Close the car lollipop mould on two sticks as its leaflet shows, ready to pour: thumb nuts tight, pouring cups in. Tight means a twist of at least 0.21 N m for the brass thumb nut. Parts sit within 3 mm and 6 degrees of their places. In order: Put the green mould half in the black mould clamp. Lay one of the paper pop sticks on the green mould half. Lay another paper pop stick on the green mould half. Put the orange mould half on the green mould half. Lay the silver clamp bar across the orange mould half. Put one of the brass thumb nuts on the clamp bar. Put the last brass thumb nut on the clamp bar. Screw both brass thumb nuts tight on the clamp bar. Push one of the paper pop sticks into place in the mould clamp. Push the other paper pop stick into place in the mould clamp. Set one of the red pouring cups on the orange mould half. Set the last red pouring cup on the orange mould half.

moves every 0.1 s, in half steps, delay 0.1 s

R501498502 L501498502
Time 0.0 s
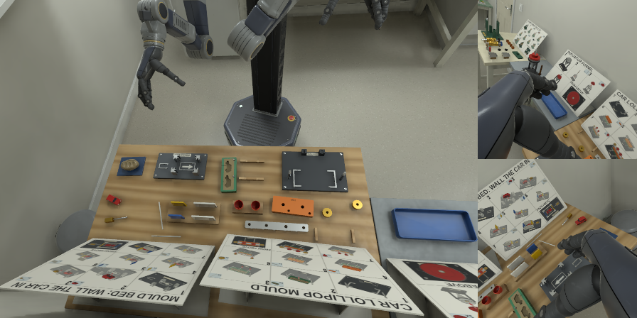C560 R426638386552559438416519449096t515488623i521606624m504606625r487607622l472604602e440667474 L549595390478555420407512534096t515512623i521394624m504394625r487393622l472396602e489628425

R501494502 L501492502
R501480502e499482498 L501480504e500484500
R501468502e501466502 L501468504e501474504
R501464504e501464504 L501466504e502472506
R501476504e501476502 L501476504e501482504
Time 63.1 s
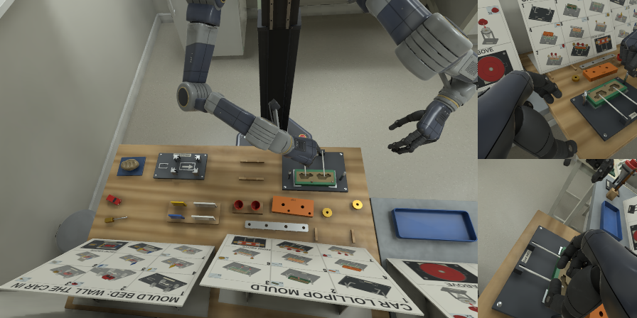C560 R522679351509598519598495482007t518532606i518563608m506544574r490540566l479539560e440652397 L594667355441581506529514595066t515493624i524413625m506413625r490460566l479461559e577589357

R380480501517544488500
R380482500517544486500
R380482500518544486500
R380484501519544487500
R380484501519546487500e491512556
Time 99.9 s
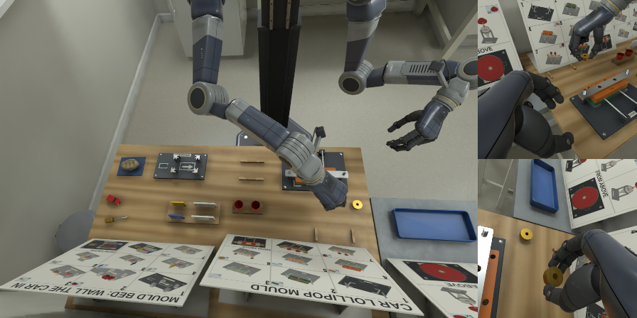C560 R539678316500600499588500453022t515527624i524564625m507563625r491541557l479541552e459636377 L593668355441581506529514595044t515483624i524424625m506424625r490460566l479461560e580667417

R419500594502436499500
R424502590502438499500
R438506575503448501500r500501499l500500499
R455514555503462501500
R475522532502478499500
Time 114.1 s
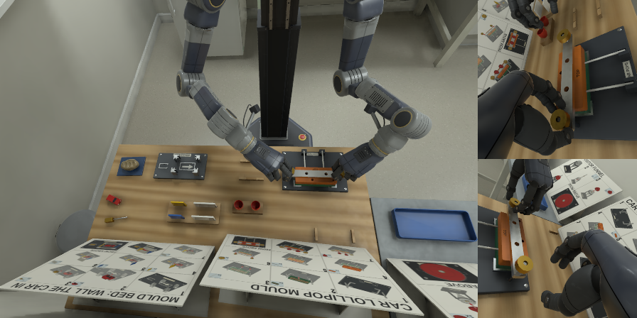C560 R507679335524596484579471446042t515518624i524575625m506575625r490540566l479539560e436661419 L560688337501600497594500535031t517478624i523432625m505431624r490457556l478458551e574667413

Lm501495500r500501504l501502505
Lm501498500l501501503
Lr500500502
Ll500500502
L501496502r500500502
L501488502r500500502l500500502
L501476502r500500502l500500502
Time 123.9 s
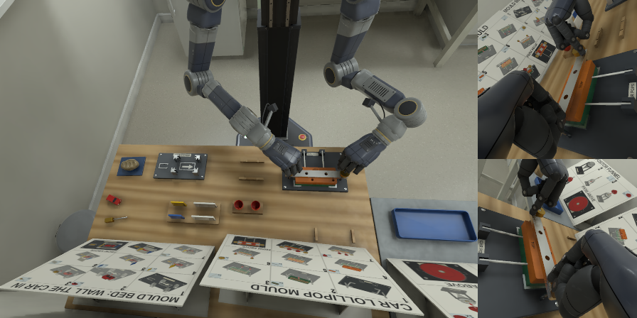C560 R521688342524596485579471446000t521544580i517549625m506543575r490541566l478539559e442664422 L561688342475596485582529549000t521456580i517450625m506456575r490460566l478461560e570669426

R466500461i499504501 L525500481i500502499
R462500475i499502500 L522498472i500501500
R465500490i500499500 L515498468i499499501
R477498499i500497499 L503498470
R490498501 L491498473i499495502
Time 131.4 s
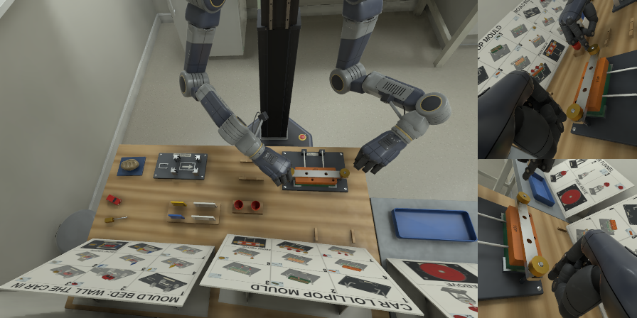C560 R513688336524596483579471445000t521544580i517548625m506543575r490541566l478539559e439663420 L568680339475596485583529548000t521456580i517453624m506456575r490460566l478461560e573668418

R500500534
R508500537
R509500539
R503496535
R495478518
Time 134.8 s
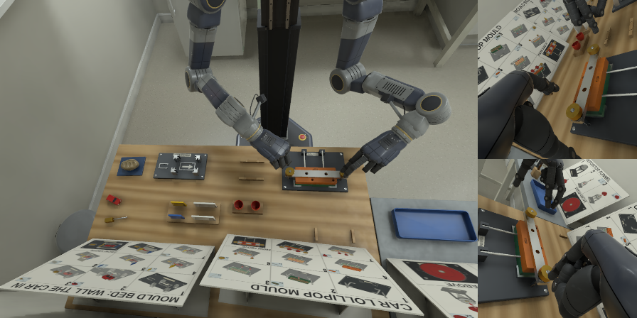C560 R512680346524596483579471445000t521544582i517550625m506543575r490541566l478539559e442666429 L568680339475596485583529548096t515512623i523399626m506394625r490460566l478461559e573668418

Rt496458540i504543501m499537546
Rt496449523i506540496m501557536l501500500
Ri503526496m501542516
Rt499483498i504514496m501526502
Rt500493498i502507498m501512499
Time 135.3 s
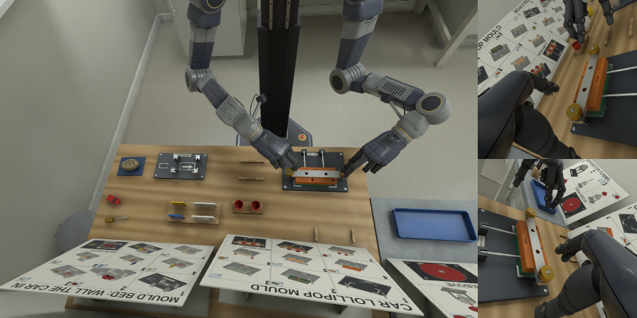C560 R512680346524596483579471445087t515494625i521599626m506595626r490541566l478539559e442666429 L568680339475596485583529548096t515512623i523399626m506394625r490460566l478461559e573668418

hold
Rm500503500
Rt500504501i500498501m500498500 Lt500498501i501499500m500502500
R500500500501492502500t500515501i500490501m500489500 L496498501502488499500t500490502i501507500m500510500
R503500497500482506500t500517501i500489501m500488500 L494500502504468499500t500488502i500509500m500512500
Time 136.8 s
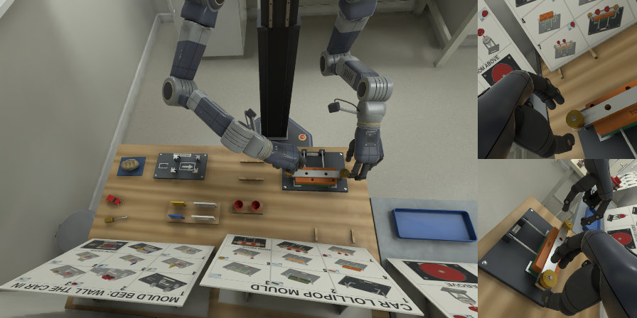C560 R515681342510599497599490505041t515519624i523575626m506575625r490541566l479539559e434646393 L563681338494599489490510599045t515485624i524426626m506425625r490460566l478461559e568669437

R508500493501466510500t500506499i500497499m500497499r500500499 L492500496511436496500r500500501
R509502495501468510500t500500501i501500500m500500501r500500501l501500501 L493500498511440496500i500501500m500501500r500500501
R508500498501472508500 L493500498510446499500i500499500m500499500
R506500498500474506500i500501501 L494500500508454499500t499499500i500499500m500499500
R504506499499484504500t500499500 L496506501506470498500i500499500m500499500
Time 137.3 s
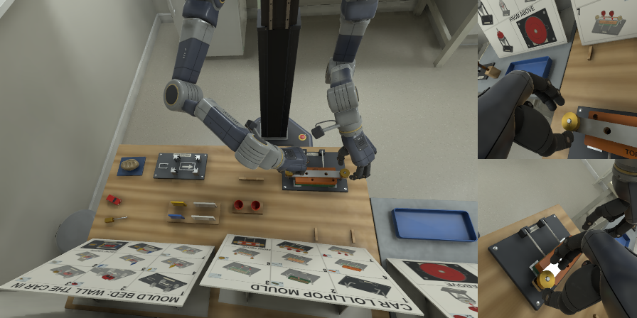C560 R517682340502600500594498535037t515521625i524573625m506573626r490540566l479539560e441638382 L561682337500600498439501579039t515481625i524427625m506427625r490460566l478461559e568669423

R501516502501494502500 L496516501502488499500t500499500
R499522503 L499522503
R499522504e502502499 L499522503
R499520503 L501518502
R500514500 L501514502
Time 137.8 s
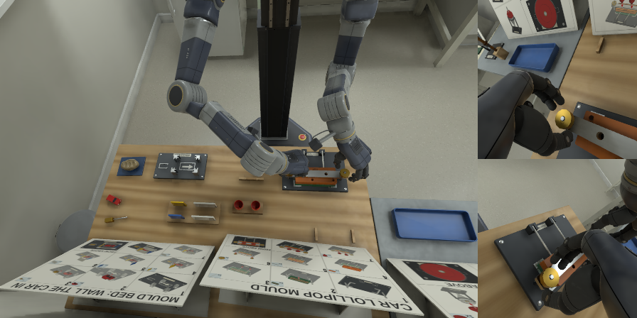C560 R518686340500600500592500540038t515520625i524574626m506573626r490540566l479539560e443638382 L560686337500600499431501573038t515480625i524427625m506427625r490460566l478461559e568669423

R501506502 L501508502
hold
R499500503
hold
Rt500502500i500497500m500497500 Lt500498500i500501500m500501500
Rt500511500i500489500m500489500 Lt500490500i500510500m500510500
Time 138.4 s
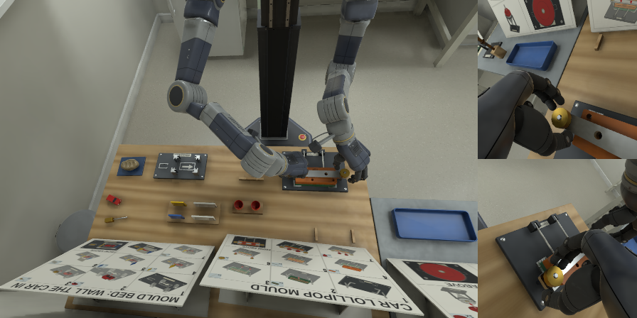C560 R517688340500600500592500539038t515520625i524573626m506573626r490540566l479539560e443639382 L560688337500600499432501573038t515480625i524427625m506427625r490460566l478461559e568669424

Rt500506499i500496499m500497499r500500499 Lt500488500i500512500m500512500
Rt500501499i500497499m500498499 Lt500497500i500503500m500502500
Rt500503499i500496499m500496499 Lt501490497i499502499m500502498r500500498l501499499
Rt502518496i499489498m499489497r500500498l500500498 Lt502477491i498508496m499508495r500500497l501499498
Rt503530490i498484495m499484494r500500497l500500497 Lt504466485i498515494m499515493r500500497l501500497
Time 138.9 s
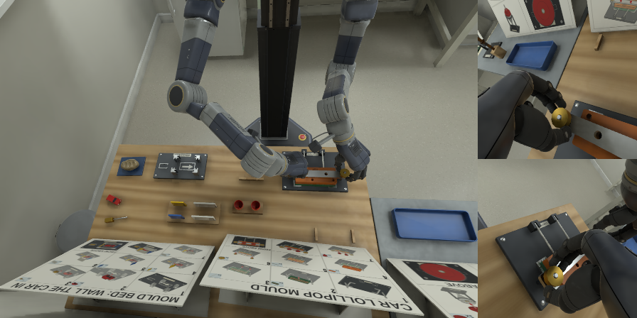C560 R518688340500600500592500539024t515527624i524566625m506566625r490540566l479539560e443639382 L560688337500600499432500573023t515472624i523434625m506434625r490460565l479461559e568669424

Rt504534486i497482494m499483492r500500497 Lt503469487r500500497l501500497
Rt504532486r500500497l501500497 Lt502469487i498515495m500515494r500500497
Ri497481494m500483493r500500497 L502496499500500500500r500500497l500500498
Rr500500497l501501498 Lr500500497l500500498
R501498502i498481493r500500497l500500498 Ll500500498
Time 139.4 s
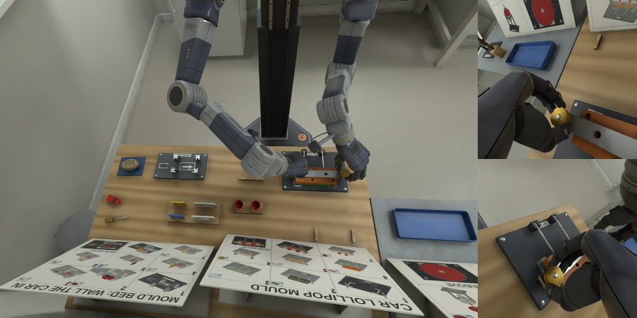C560 R517688340500600500592500539020t514530624i523565625m506565625r490540561l479539556e443639382 L560688337500600500432500573020t516470624i523435624m506435624r490460561l479460555e568669424

Lr500499497l500499498
Rt504530488i497482494m499484493r500501498l500500498
R499498503
Rt504528489i497484495m499485494r499501498 Lr500499499l500499499
Rm499486494r499501498l500501499
R499498503498524501500t504527490i498484495 L501496502500530500500
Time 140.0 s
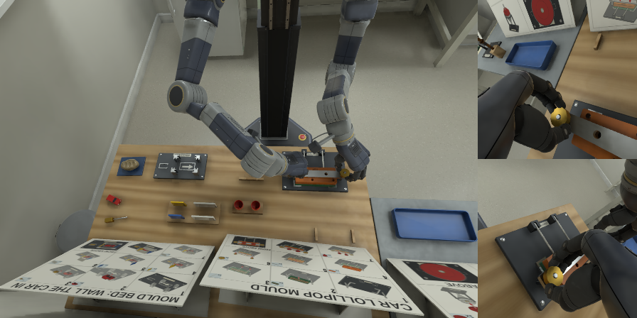C560 R518688340500600500592500539020t514529624i523565626m507564625r490541558l479540552e443639382 L560688337500600500432500573020t516470624i523436624m506435624r490459557l478459552e568669424

R499498503498556501500t504526491r500502499l500501499 L501496502500572500500t501468486r500499499l500499499
R499498503500572500500i498485495l500501499 L501496502498594501500
R499498503500576500500t504525491m499487494e471532547 L503496501498598501500
R499498503500576500500 L502496499497596499500
R500498500500574500500t504524491 L502496499497596499500
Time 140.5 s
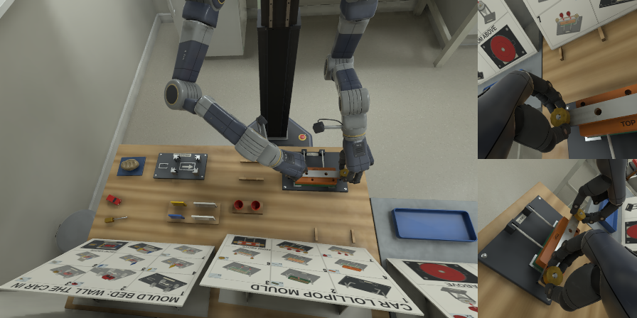C560 R517688340500600500599500484020t514529624i525565626m506565625r490543556l478541551e435648395 L560688337500600501496499600020t516470624i523436624m506435624r490458556l478458551e568669433

R500498500500558500500 L502496499498598501500
R500498500500528500500t504526490 L501496497498600501500
L499496498498602501500
Rt504527490i497484495m500487495 L499496498499602503500
L499496498499602503500e541478413
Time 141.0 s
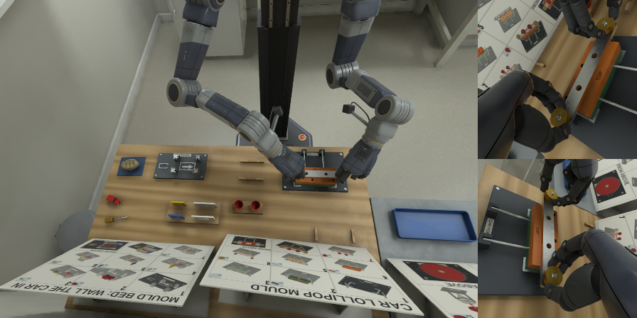C560 R518688340500600500588500452020t515529624i525565626m506564625r490543556l478541551e435651399 L561688337501600500572499569020t516470624i523436624m506435624r490458556l478458551e571668421

L497496499498602501500
L497494499500580500500
L497494499501538502500t500468487i499514496r499499499
Rt503526490i497486494m499489495
L496494499498502501500
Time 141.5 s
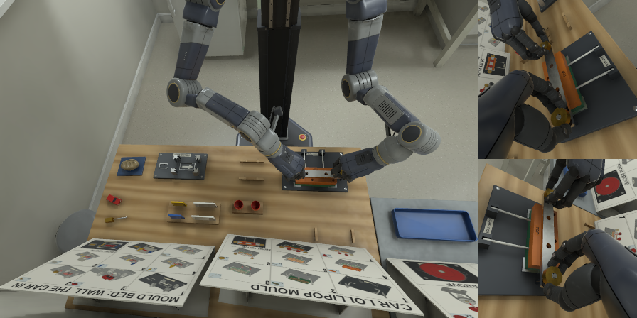C560 R518688340500600500588500453020t516529624i525564626m506563625r490543556l478541551e435651399 L561688337500600500600500503020t516470624i523436624m506435624r490458556l478458551e579663404

Rt502525491i497486495m500490496 L496496499
Rt502528489i497485495m500489495
Rt503530488i497484495m500488495
hold
Ri498483494
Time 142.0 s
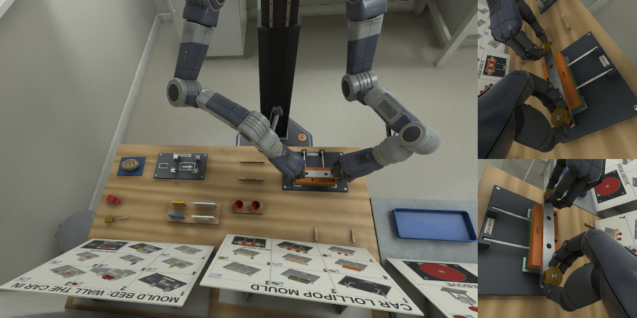C560 R518688340500600500588500453020t515529624i523565625m506563625r490543556l478541551e435651399 L561688337500600500600500503020t516470624i524436625m507435624r490457556l478458551e579663404

hold
Lt499469487i498512496m499514495
hold
Rt502529489i497484495
hold
hold
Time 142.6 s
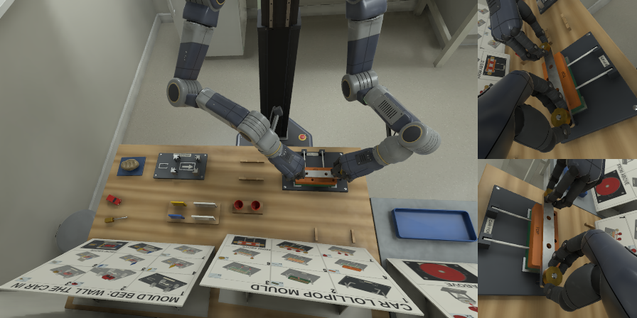C560 R518688340500600500588500453020t515529624i523565625m506563625r490543556l478541551e435651399 L561688337500600500600500503020t515470624i524436625m506435625r490457556l478458551e579663404

hold
R499498503500538500500t502527489m500489495 L496496499500540500500
R499498503498572501500t502527490i498485495 L496496499500572500500t500470488m499513494
R498498501497552499500 L496496499500552500500
R498498501499520498500 L496496499500520500500
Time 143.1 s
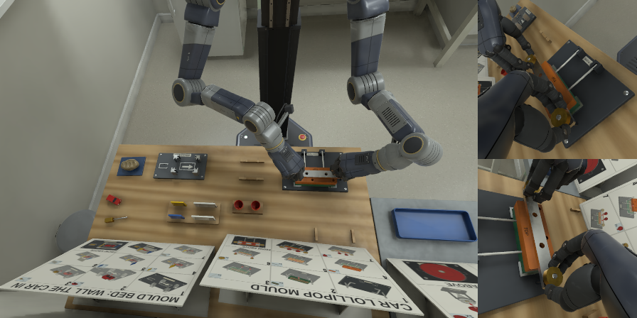C560 R518688340500600500568500427020t513529624i523564625m506564625r490543556l478541551e439656405 L561688337500600500595500470020t515470624i524436625m506435625r490457556l478458551e581659397

R497498499500504500500t504526490i498486495
hold
hold
hold
Rt504528490i498486495
hold
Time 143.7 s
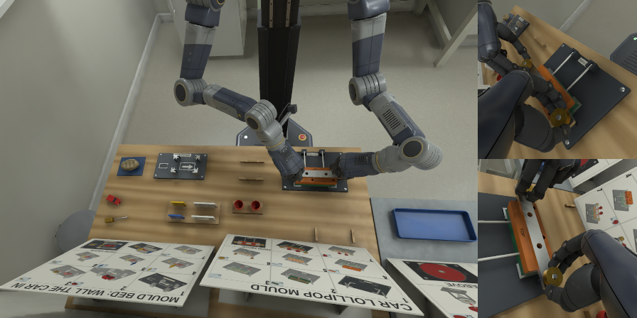C560 R518688340500600500566500425020t514528624i524564625m506563625r490543556l478541551e439656405 L561688337500600500595500468020t515470624i524436625m506435625r490457556l478458551e581659396

Rt505529489
hold
hold
R498496501
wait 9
Rt506528490i497485495m500489496
Rt503518495i498491497m500493498 Lt499481494i498508498m500508497
Rt500503500i500498500m500499500 Lt500497500i500501500m500502500
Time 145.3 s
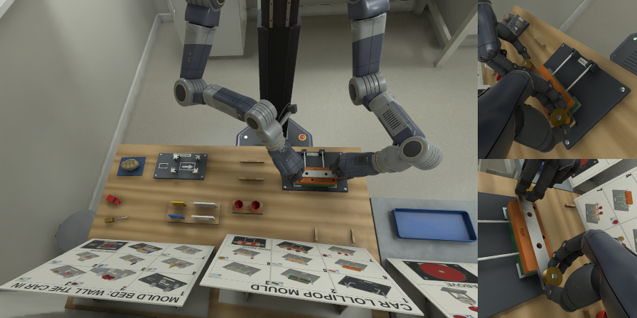C560 R518688340500600500567500425021t515528624i524564625m507564625r490543556l478541551e439656405 L561688337500600500595500468020t515471624i524436625m506435625r490457556l478458551e581659396

R498498501t499499500i500501500m500501500 Lt500501500i500499500m500499500
Rt500498500i500502500m500502500 Lt500502500i500498500m500497500
Rt500497499i500504499m500504499 Lt499502499i500496499m500496499
Rt500495500i500506500m500506500r500499501l500499501 Lt499506499i500494500m500494500r500501501l500501501
Rt500494500i500507500m500507500r500497503l501498503 Lt499507499i500493500r500501502l501503503
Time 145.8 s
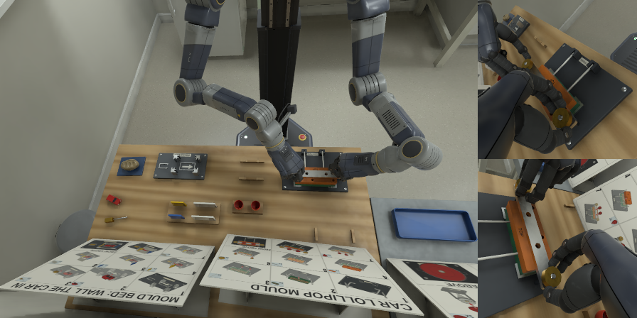C560 R517688340500600500566500425030t514524624i524569625m507568625r490543556l478541551e439656404 L561688337500600500595500468030t515476624i524432625m506430624r490457556l478458551e581659396

Rt501496500r500498506l501498505 Lt499505500r500502506l501503504
Rt501499500i499502500r500499504 Lt500502500r500501504l501501505
Rr500500503 Lt500499501l500500504
Rr500500502l500500502 Lm501499500r500500502
Rr500500502 Ll500500502
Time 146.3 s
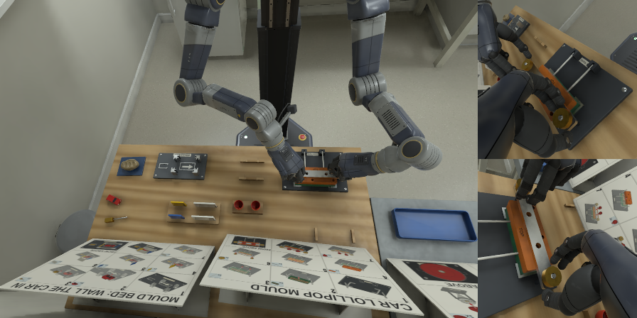C560 R518688340500600500567500425038t515520624i523573625m507573625r490540563l479539557e439656404 L560688337500600500595500468038t515480625i524427625m506427625r490459562l478461557e581659396

Rr500500502l500500502 Lr500500502
R499500503r500500502 Lr500500502l501500502
R499500503500484500500r500500502l500500502 L499500503500486500500r500500502
R499500503501442502500r500500502 L499500503500448500500r500500502
R499500503501410502500 L499498503500418500500r500500502
R498498501500398500500 L499498503500406500500
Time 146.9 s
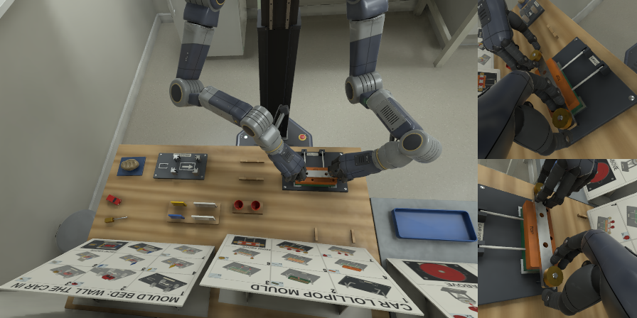C560 R517689340499600500590501456038t515520624i523573625m507573625r490540566l478539559e435651398 L560688337500600500600500502038t515479625i524427625m507427625r490459565l479461559e578663404

R498498501499396498500 L501500502500404500500
R499498503501394497500 L501500502500404500500
R501496502501402497500 L501498502499404498500
R503496501501440497500 L499498503499402498500
L499498503498402501500
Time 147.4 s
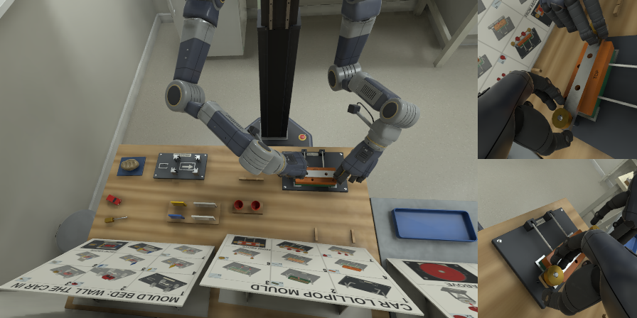C560 R517688340500600500593500536038t515520624i523573625m507573625r490540566l478539559e441639384 L561688337500600501565499576038t515479625i524427625m507427625r490459566l479461559e571668421

L497498503498402501500
R499498503 L497500503500402500500
L496500501500404500500
L497500499500404500500
L498500501502404499500
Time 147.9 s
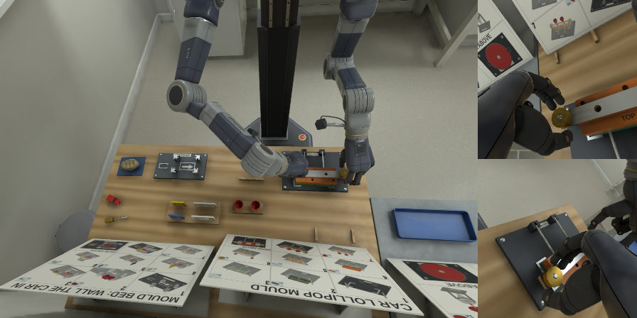C560 R518688340500600500592500539038t515520624i523573625m507573625r490540566l478539559e443638382 L560688337499600500478500598038t515479625i524427625m507427625r490459566l479461559e568669433

L498498501501408497500
L498498501499442498500
L499498503499480498500
L501500504
hold
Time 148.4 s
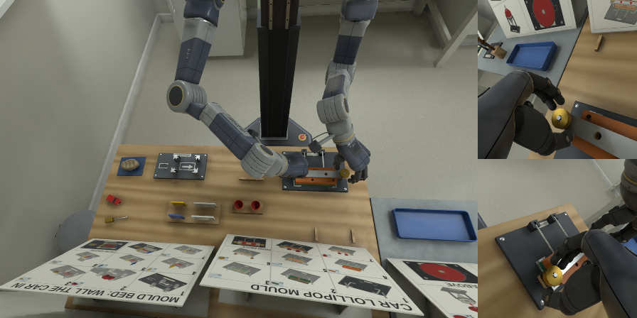C560 R518688340500600500592500539038t515520624i523573625m507573625r490540566l478539559e443638382 L560688337500600499431501573038t515479625i524427625m507427625r490459566l479461559e569669424

hold
hold
hold
L500500500
hold
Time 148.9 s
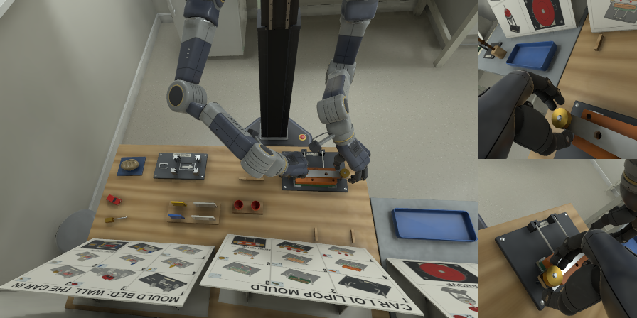C560 R518688340500600500592500539038t515520624i523573625m507573625r490540566l478539559e443638382 L560688336500600499432501573038t515479625i524427625m507427625r490459566l479461559e569669424

L501500502
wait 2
Rt500508500i500492500m500491500 Lt500491500i499507501m500508501
Rt500512500i500488500m500488500 Lt500488500i499511501m500511501
Rt500506500i500494500m500495500 Lt500492500i500511500m500511500
R499500503t501507498i500498499m499498498r500500499l501500499 Lt500500499m500503499
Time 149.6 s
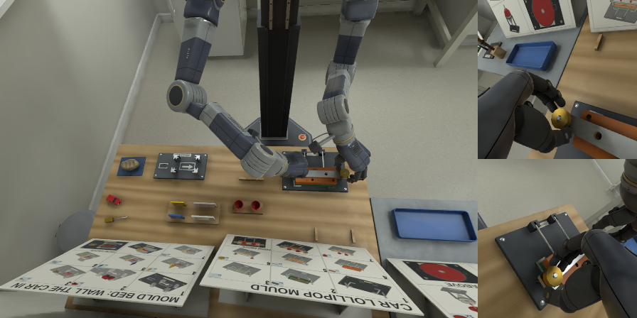C560 R518688340500600500592500539024t515527625i524566626m507566626r490540566l478539559e443638382 L561688336500600499432501573024t515473625i523434626m507434626r490459566l479461559e569669424

Rt502519493i499493497m499492495r500500497l501501498 Lt501486496i499505498m499507497r500500499l500500499
Rt503530488i498486495m499485493l501500497 Lt503473491i498510496m499512494r500500497l500500497
Rt503530488i498485495r500500497l501500497 Lt504465486i497514495m499516493l501500497
Rt503530487i498483494m499483493r500500497l500500498 Lt504465485i498515494m499517492r500500497
Rt503530487m500482493r500500497l500500498 Li498515495r500500497l501499498
